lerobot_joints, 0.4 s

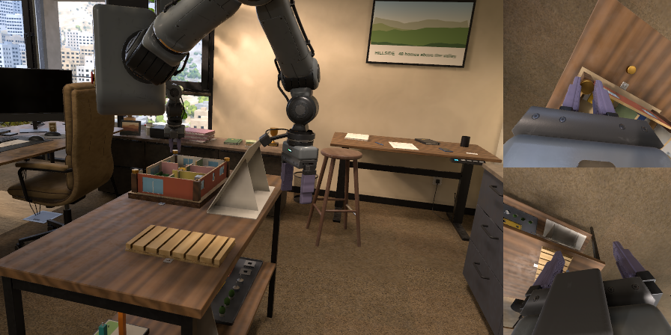R joints -33 127 9 125 -49 9 143, 367 -388 244, 0 0 -100, 0 -100 0, 94. L joints 39 102 -78 104 -47 -13 -14, 259 656 131, 7 24 -97, 96 -29 0, 26. Torso joints 530. Base. Camera -89 -1214 544, 36 90 -25, 93 -36 5
{"right_j1.pos": -33.4, "right_j2.pos": 126.8, "right_j3.pos": 9.0, "right_j4.pos": 125.2, "right_j5.pos": -49.1, "right_j6.pos": 8.9, "right_j7.pos": 142.6, "right_grip.pos": 100, "left_j1.pos": 39.3, "left_j2.pos": 102.3, "left_j3.pos": -78.0, "left_j4.pos": 103.8, "left_j5.pos": -47.5, "left_j6.pos": -13.1, "left_j7.pos": -14.4, "left_grip.pos": 27, "t1.pos": 529.9, "forward.pos": 0.0, "left.pos": 0.0, "turn_left.pos": 0.0}

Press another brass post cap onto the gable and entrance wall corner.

{"right_j1.pos": -33.4, "right_j2.pos": 126.8, "right_j3.pos": 9.0, "right_j4.pos": 125.2, "right_j5.pos": -49.1, "right_j6.pos": 8.9, "right_j7.pos": 142.6, "right_grip.pos": 100, "left_j1.pos": 39.0, "left_j2.pos": 101.7, "left_j3.pos": -78.4, "left_j4.pos": 103.4, "left_j5.pos": -46.8, "left_j6.pos": -13.4, "left_j7.pos": -14.5, "left_grip.pos": 0, "t1.pos": 529.9, "forward.pos": -0.1, "left.pos": -0.1, "turn_left.pos": 0.0}
